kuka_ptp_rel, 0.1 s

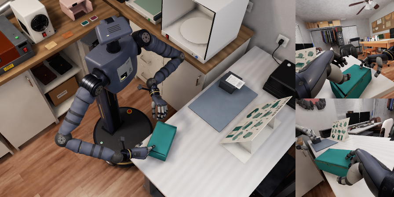R joints -3 61 -23 105 126 -34 -29, 425 -208 878, -12 77 -63, 93 32 21, 44, tips 15 9 125, 15 93 125, 6 43 74, -10 40 66, -21 39 60. L joints 40 36 -86 134 151 57 -79, 391 -59 970, 35 -65 -67, -80 16 -58, 30, tips 15 -24 125, 21 -69 125, 4 -70 125, -12 -70 122, -28 -72 110. Torso joints 720. Base. Camera 869 -772 2418, -34 45 -82, 81 59 -1

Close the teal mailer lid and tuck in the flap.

R: PTP_REL {A1 0.11, A2 0.04, A3 -0.44, A4 0.17, A5 -0.64, A6 0.58, A7 0.47}
R: GRIP(40.6)
R: SET_index({index_x 0.1, index_y -1.1, index_z 0.0})
L: PTP_REL {A1 -0.03, A2 0.17, A3 0.04, A4 0.04, A5 -0.06, A6 -0.14, A7 0.11}
L: GRIP(29.9)
